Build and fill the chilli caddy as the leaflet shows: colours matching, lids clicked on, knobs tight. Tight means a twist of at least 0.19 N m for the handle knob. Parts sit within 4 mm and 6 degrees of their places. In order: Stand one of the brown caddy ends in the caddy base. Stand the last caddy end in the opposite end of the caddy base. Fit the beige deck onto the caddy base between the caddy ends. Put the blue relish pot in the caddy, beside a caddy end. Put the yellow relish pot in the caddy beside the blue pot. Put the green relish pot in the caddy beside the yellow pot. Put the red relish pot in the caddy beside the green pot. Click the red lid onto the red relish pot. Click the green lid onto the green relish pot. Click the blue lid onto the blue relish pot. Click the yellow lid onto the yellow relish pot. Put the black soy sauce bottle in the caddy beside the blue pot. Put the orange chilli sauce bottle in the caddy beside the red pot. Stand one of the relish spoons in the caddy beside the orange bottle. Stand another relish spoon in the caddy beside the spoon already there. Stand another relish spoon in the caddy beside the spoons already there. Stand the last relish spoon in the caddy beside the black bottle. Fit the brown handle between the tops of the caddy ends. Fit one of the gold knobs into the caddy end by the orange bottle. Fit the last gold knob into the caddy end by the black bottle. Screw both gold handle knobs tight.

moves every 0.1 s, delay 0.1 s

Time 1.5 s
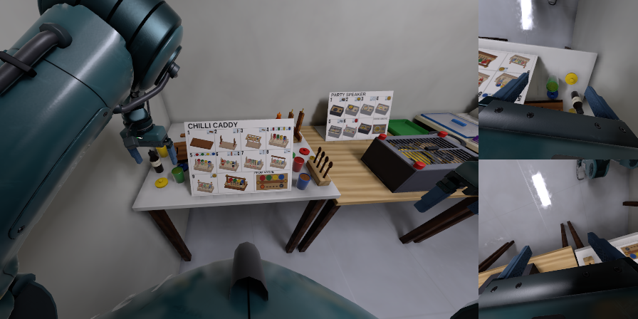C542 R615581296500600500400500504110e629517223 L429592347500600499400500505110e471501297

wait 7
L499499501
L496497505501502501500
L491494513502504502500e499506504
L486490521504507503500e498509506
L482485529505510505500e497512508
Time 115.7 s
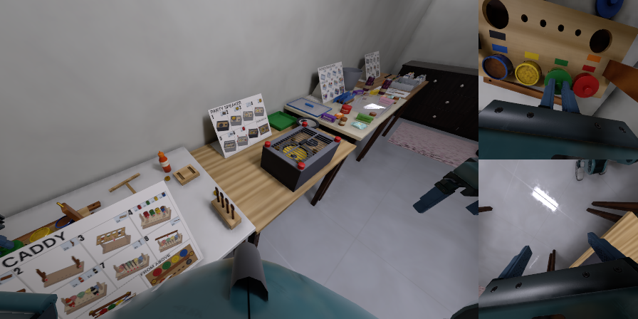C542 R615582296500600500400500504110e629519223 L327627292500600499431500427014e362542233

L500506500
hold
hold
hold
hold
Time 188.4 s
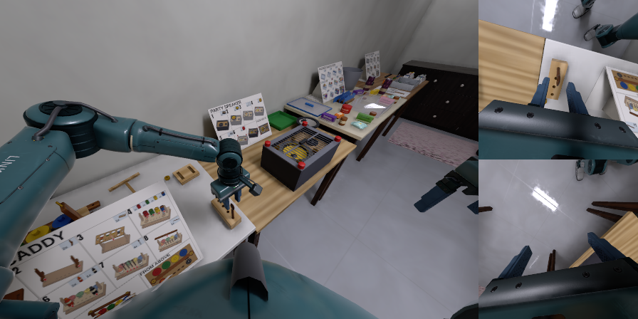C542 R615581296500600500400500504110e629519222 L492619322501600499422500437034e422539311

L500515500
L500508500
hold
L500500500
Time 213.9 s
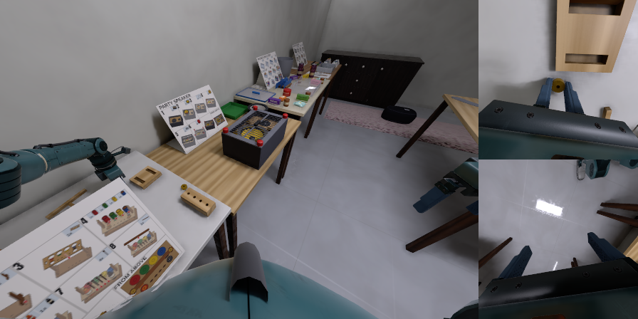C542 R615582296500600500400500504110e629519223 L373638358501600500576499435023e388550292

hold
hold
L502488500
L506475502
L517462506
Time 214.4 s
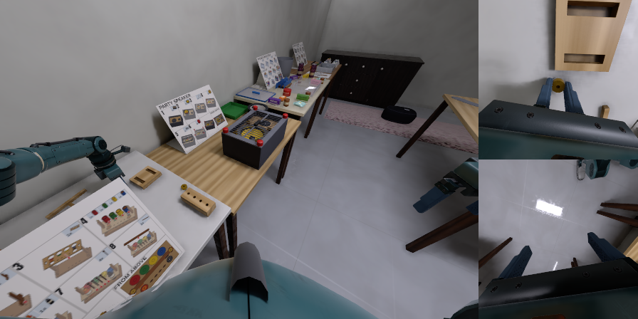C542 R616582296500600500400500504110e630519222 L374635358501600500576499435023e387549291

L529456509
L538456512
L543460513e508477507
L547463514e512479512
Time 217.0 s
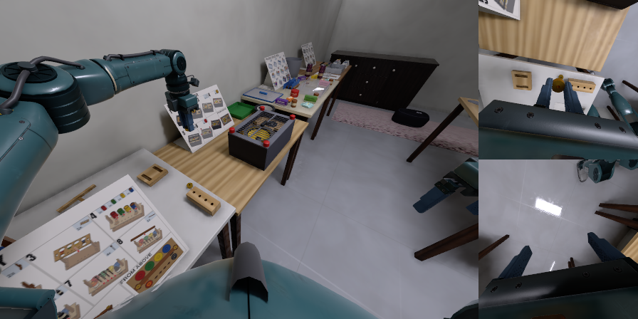C542 R616582296500600500400500504110e629519225 L451579380500600499578500438023e422522309

B502502549
B503503556
B503503562
B503502567
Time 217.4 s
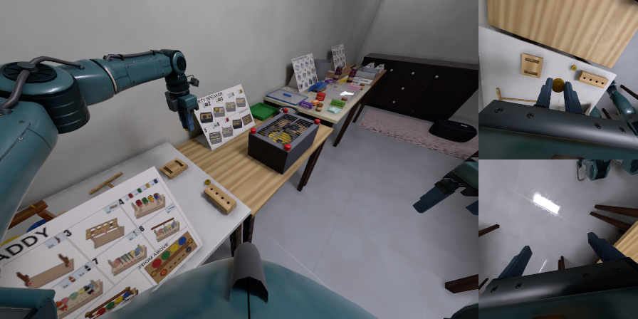C542 R615582296500600500400500504110e629519226 L451579380500600499578500438023e421522308

B504502572
B504503576
B504503580
B504503582
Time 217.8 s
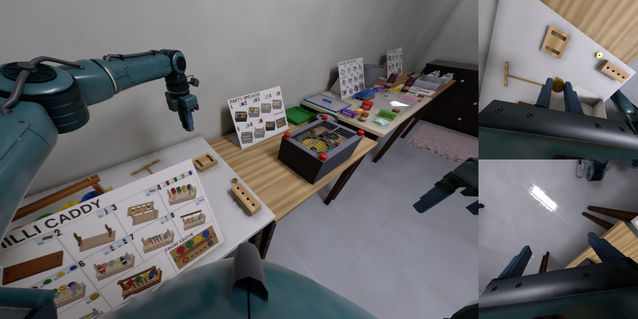C542 R615582296500600500400500504110e629519223 L451579380500600499578500438023e423522310

B504503584
B504504585
B504504586
B504503585
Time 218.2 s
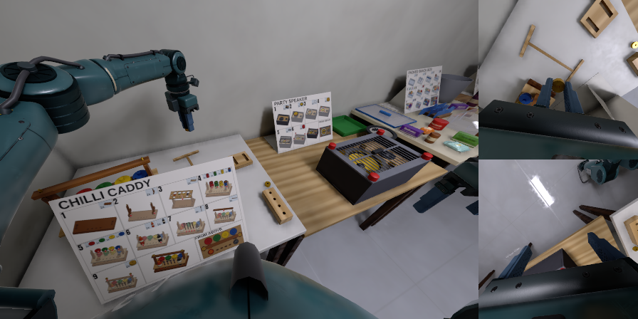C542 R615582296500600500400500504110e629519223 L451579380500600499578500438023e423522310

B504503583
B504503581
B504503579
B504503575
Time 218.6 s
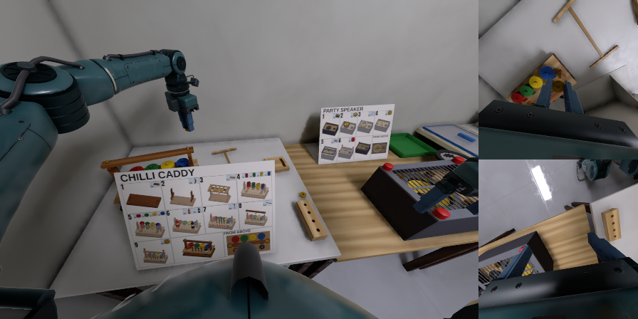C542 R615582296500600500400500504110e629519223 L451579380500600499578499438023e423522310

B504503571
B503503566
B503502560
B503502554
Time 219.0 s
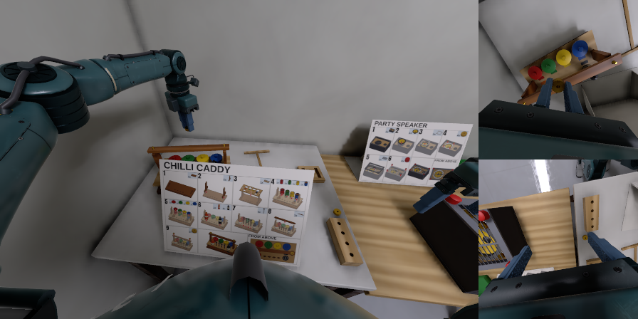C542 R615582296500600499400500504110e629519225 L451579380500600499578499438023e422522308

B503502547
B502501540
B501501532
B501501525
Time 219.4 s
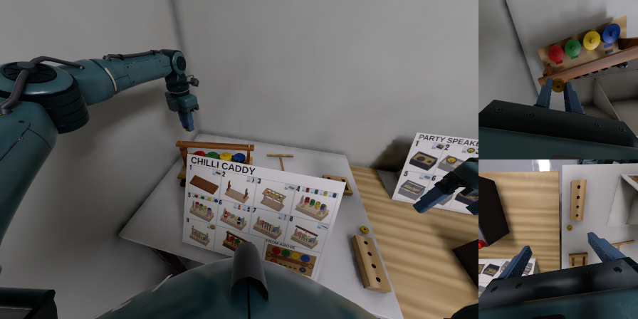C542 R616582296500600500400500504110e630519224 L451580380500600499578499438023e423522309

B501501517
B501500509
hold
hold
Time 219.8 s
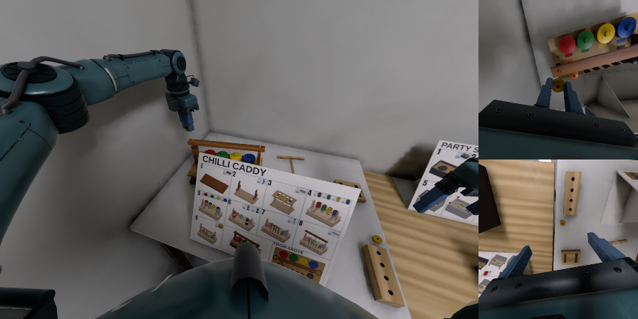C542 R616582296500600500400500504110e630519222 L451580380500600499578499438023e424522310

hold
hold
hold
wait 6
L503507502
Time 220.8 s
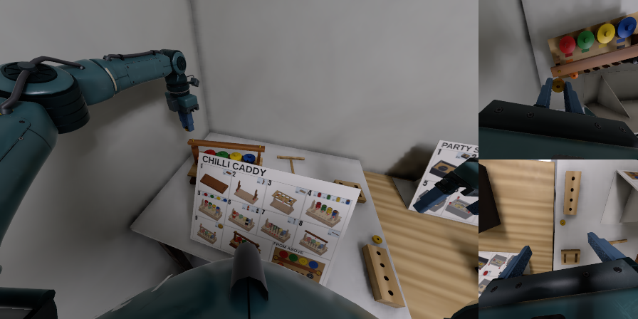C542 R615582296500600500400500504110e629519222 L451579380500600499578499438023e423522310

L505513504500499500500
L504511503
L501504502
hold
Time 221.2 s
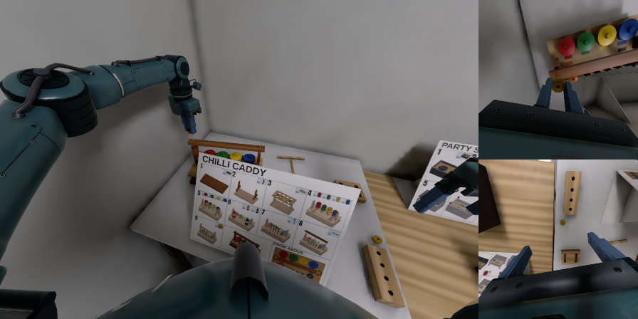C542 R615582296500600500400500504110e629519222 L452583381500600499579499439023e426525311

hold
hold
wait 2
L500508500
L500515500
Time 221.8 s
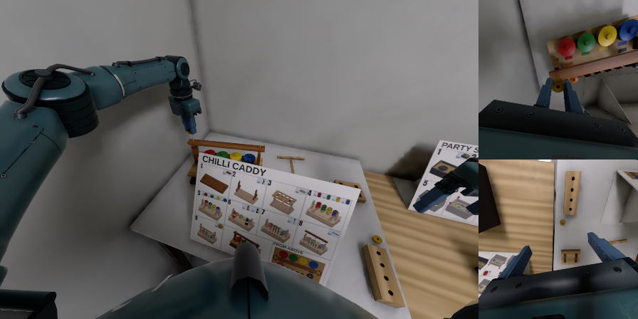C542 R615582296500600500400500504110e629519223 L452583381500600499579500439023e426525311

L500517500
L500512500
L500511500
L500509500
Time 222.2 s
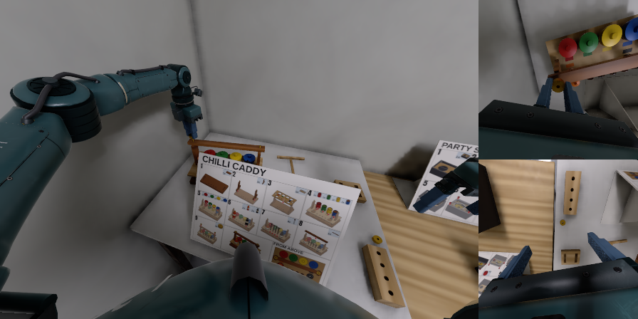C542 R615582296500600500400500504110e629519223 L452590381500600499579499439023e425528311

L500506500
hold
hold
hold
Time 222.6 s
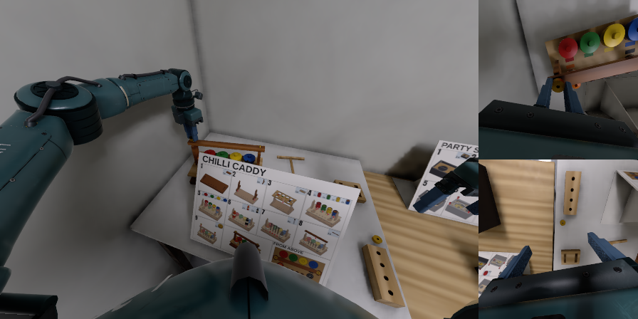C542 R615582296500600500400500504110e629519223 L452592381500600499579500439023e425529311

hold
R499506501500492500460
R499512502500482500460
R499519502500472500460
R498523503500465500460
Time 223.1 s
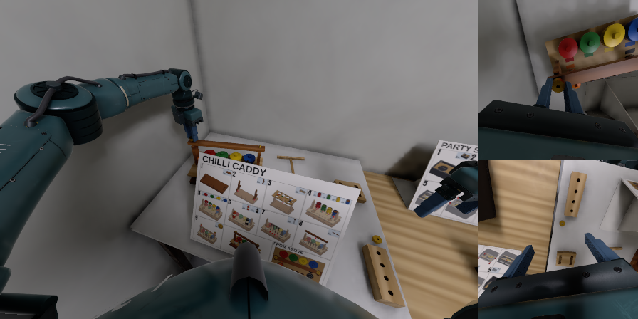C542 R615586296500600500402500481090e630521224 L452592381500600499579500439023e425529311

R497526503500461500460
R497527503500460500467
R498527503500460500500
R498526503500460500500
